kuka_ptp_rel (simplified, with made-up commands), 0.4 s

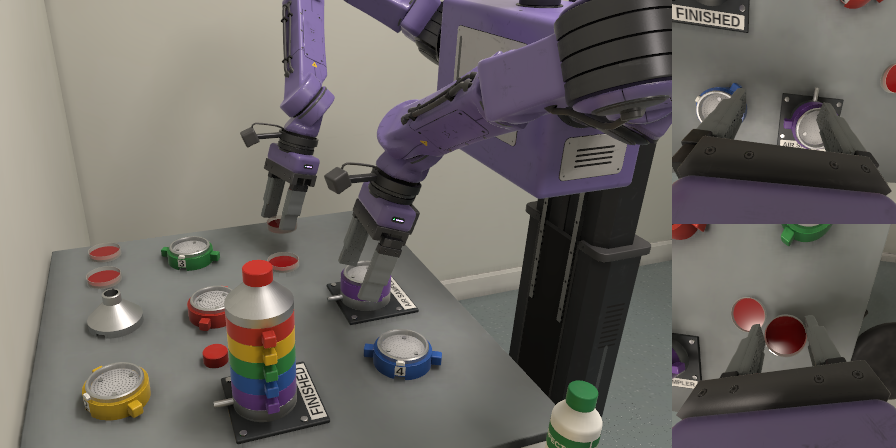R joints 127 36 37 129 62 50 61, 435 -138 864, 30 9 -95, 29 -96 0, 53. L joints 120 44 50 140 48 73 75, 382 130 887, 33 -2 -94, -6 -100 0, 91. Torso joints 730. Base. Camera 654 843 1331, -28 -86 -43, -95 31 0

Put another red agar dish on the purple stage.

R: PTP_REL {A1 -2.44, A2 -10.43, A3 9.91, A4 -0.82, A5 4.54, A6 -0.08, A7 -4.92}
R: GRIP(49.9)
L: PTP_REL {A1 4.93, A2 8.96, A3 -6.31, A4 0.44, A5 5.28, A6 -7.71, A7 -23.40}
L: GRIP(88.0)
